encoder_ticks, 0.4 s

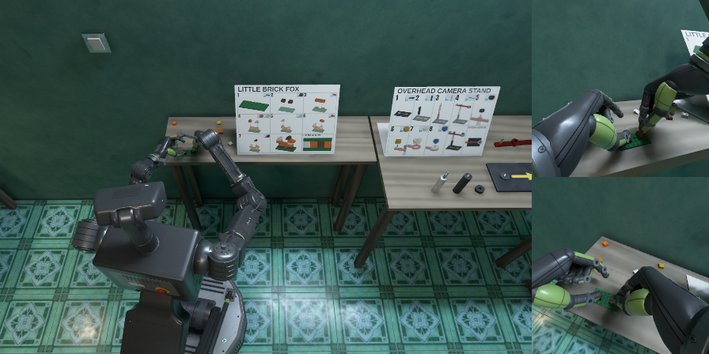R joints 62 7 -46 83 45 -82 48, 559 60 805, -14 36 -92, 97 22 -7, 0, tips 19 49 123, 16 58 127, 6 44 70, -10 41 62, -22 39 56. L joints 18 11 -11 118 15 -56 43, 560 109 816, 54 -56 -62, -83 -28 -48, 15, tips 15 -26 124, 15 -69 126, 6 -43 74, -10 -40 66, -21 -39 59. Torso joints 222. Base. Camera -354 -431 2108, 54 10 -84, 19 -98 0
2758,2132,1521,2992,2558,1112,2591,0,19,49,123,16,58,127,6,44,70,-10,41,62,-22,39,56,2257,2171,1923,3395,2214,1413,2532,15,15,-26,124,15,-69,126,6,-43,74,-10,-40,66,-21,-39,59,222,0,0,2048

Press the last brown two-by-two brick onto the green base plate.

2763,2129,1518,2988,2564,1087,2594,0,15,50,121,17,46,123,6,44,70,-10,41,62,-21,39,55,2256,2170,1922,3394,2213,1413,2532,25,13,-16,126,15,-69,126,6,-43,74,-10,-41,66,-21,-40,59,221,0,0,2049
